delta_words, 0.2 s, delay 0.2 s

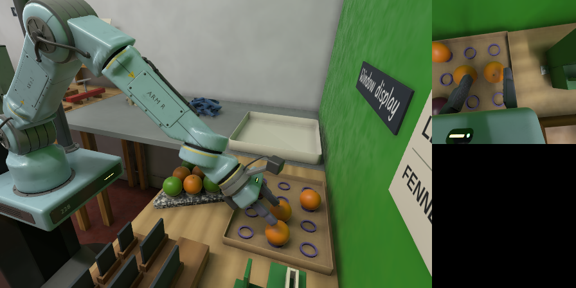R 115 337 351, 70 64 -30, -30 -12 -95, 58. Base. Camera 426, 1 45 89, 100 -2 0

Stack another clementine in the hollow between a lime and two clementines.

R right 10 down 44 near 10 tipaway 0 B500500500
